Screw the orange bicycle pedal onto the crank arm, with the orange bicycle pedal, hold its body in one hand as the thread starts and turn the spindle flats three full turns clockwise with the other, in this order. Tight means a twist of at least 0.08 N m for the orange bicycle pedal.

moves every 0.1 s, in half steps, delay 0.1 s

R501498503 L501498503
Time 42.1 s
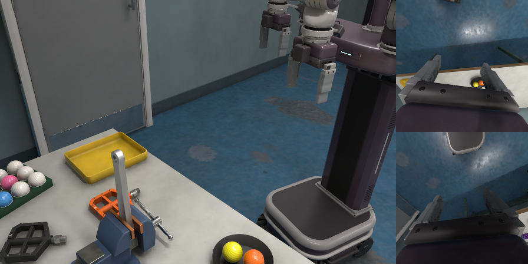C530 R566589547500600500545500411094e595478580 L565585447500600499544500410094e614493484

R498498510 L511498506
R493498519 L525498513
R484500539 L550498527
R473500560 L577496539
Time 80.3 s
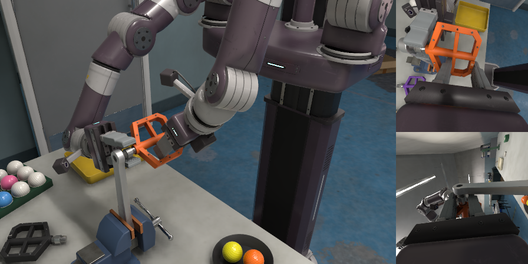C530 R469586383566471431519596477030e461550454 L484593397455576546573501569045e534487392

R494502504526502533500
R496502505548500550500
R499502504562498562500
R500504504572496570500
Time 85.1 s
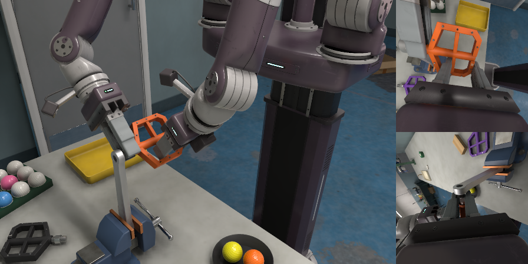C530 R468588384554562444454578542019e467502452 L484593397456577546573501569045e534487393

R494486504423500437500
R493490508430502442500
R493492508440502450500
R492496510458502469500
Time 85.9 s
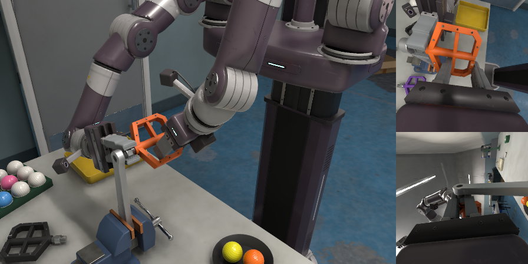C530 R469586383565470431518595476018e461552454 L484593397455577546573501569045e533487393

R499498504500500500500
hold
hold
hold
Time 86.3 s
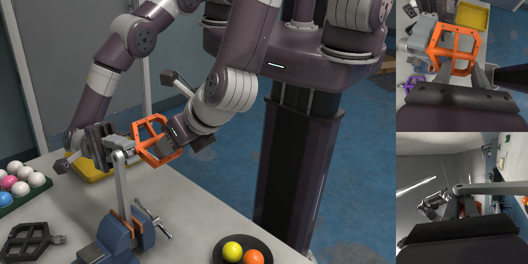C530 R469586383565470431519595476018e461551454 L484593397455576546573501569045e534488392

R501498503500500500500
hold
hold
hold
R501498503499500502515
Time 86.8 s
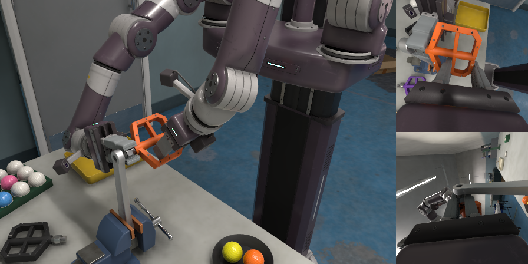C530 R469586383565470431520595477018e461551454 L484593397455576547573501569045e534488392

R501498503499500502512
hold
R499500502509502516500
R494502504529500536500
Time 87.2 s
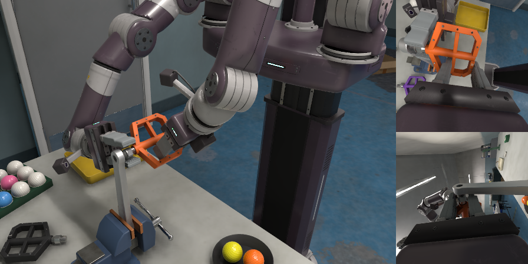C530 R469586383566472430518596478030e461551454 L484593397455576547573501569045e534488392

R496502505549498552500
R499502504564498562500
R501504503574496570500
R502506505583496576500
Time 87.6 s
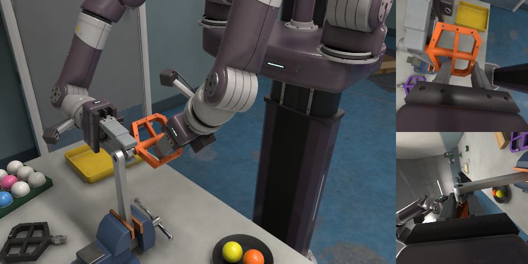C530 R468587384566526430478596515030e459524454 L484593397455576547573501569045e534488392

R500504506582496577500
R495502507577496573500
R492498504567498566500
R493496502558498558470
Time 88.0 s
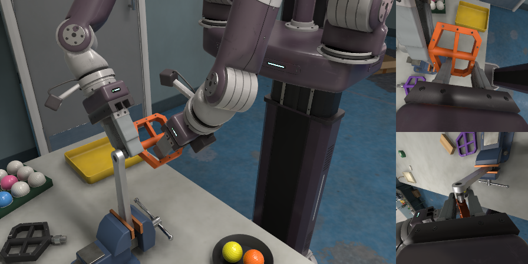C530 R468588385536586464436550558030e474495449 L484593397455576547573501569045e534488392

R494496500539500540500
hold
hold
hold
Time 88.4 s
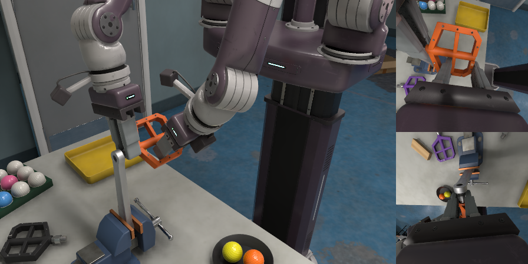C530 R467588384515598485430521568018e483492444 L484593397455576546573501569045e533488392

R501502503483496487500
R504500501463496467500
R504500500448496451500
R504496500438496443500
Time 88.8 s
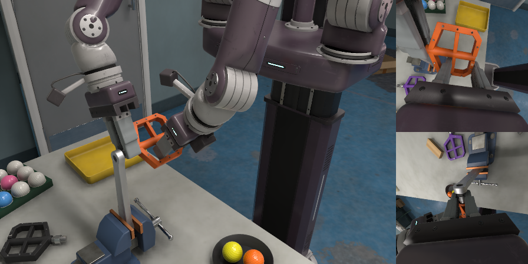C530 R467588384532589467436546562018e479492447 L484593397455577546573501569045e534488392

R504492500427496437500
R502488501419498431500
R499486504419500431500
R493486506423500437500
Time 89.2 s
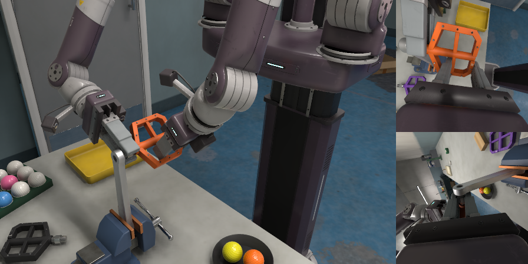C530 R469588383565534432474594522018e463511453 L484593397456577546573501569045e534487393

R493490508432502443500
R493492508441502452500
R492496510462502471500
R491500512483502489514
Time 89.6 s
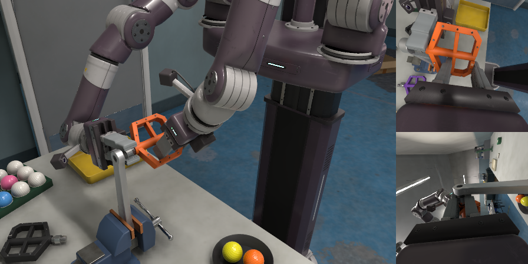C530 R469586383567473430516596478018e460546454 L484593397456577546573501569045e534487393

R494500511491502501512
R497500508497500503500
R500498500513500516500
R501500496534500534500
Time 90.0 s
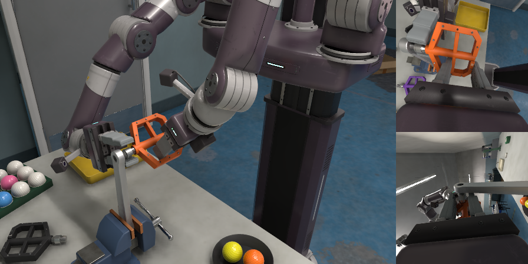C530 R467586384566471431516596476030e461552455 L484593397455577546573501569045e534488392

R503500499552500549500
R504502501565498560500
R504504501576496571500
R503506503582494577500
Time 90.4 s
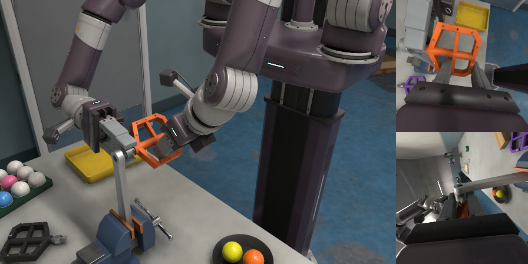C530 R468587384566526430478596516030e459524454 L484593397455577546573501569045e534488392

R500504506583496576500
R495500507577496573500
R494498504567498566500
R495496502558498558470
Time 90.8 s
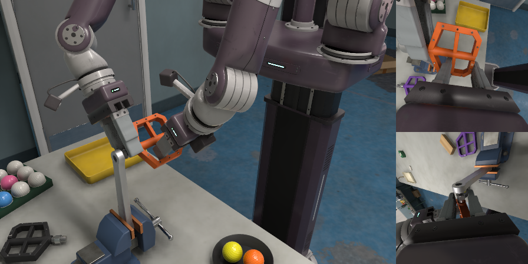C530 R467588385536586464436550558030e474495450 L484593397455576547573501569045e534488392

R496496500537500539500
R497496501516500519500
hold
hold
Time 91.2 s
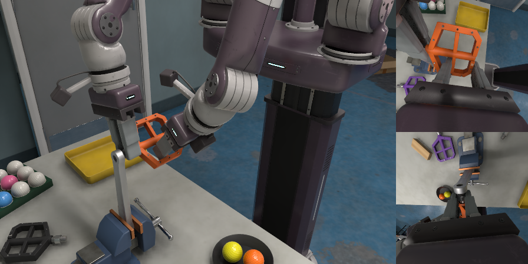C530 R467588384515598485429521567019e483492444 L484593397455576547573501569045e533488392

R501500503484496486500
R504500501463496467500
R506498500445496452500
R504494500436496442500
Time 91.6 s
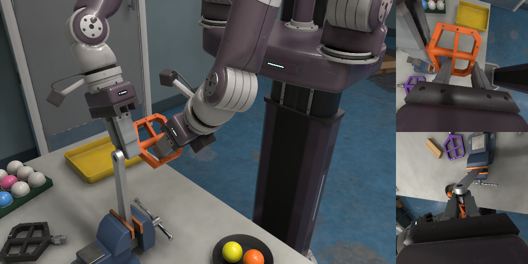C530 R467588384531589467436546562018e479492447 L484593397455577546573501569045e534487392

R504490501427496437500
R501486503419498431500 L500498500
R499486504419500430500
R493486506424500435500
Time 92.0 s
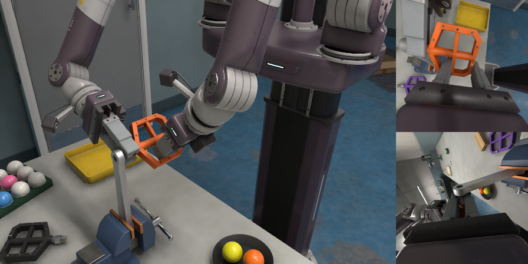C530 R469588383565534432474594522019e463511453 L484593397456577546573501569045e534487393

R493490508432502443500
R493492508443502453500
R494496511461502473500
R494498511481502489500
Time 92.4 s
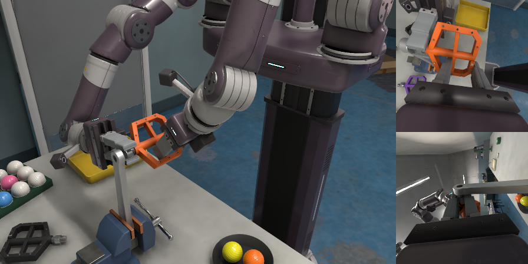C530 R468586383567474430516596479018e460546454 L484593397456577546573501569045e534487393

hold
hold
R500498504500500500500
hold
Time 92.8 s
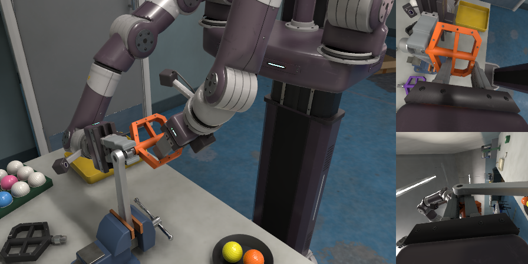C530 R468586383565470431519595476018e462552455 L484593397455577546573501569045e533487393

hold
hold
R501498503500500500500
hold
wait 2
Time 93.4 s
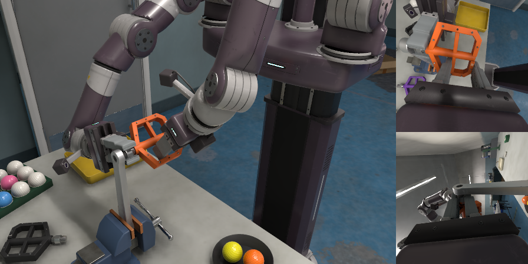C530 R468586383565470430520595477018e462551454 L484593397455576547573501569045e534488392

R501498503500500500500
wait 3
R501498503500500500515
R502498501500500500512
hold
hold
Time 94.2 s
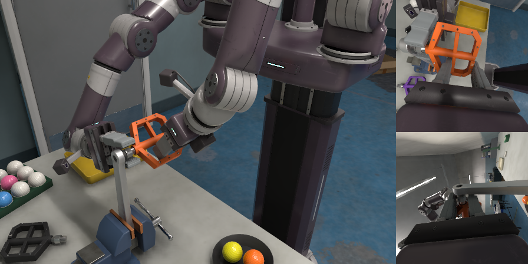C530 R468586383565470430520595477030e462551454 L484593397455576547573501569045e534488392

R501498503
R499498504506502517500
R496500505525500537500
R496502505548498550500
R499504504563498560500
